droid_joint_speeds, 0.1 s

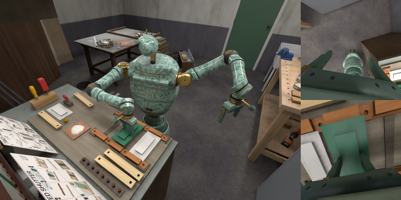R joints 95 18 -88 101 118 -113 134, 464 -35 72, 6 -2 -100, -26 -97 0, 53. L joints 41 131 -39 113 149 -92 67, 283 537 218, 0 0 -100, 70 -71 0, 110. Torso joints 282. Base. Camera 1039 313 827, -75 -26 -61, -34 94 1

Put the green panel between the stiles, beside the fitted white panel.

[-0.06, 0.01, 0.00, 0.02, -0.11, 0.03, -0.06, 0.61, 0.00, 0.00, 0.00, 0.00, 0.00, 0.00, 0.00, 0.00, 0.000, 0.000, 0.000, 0.00]
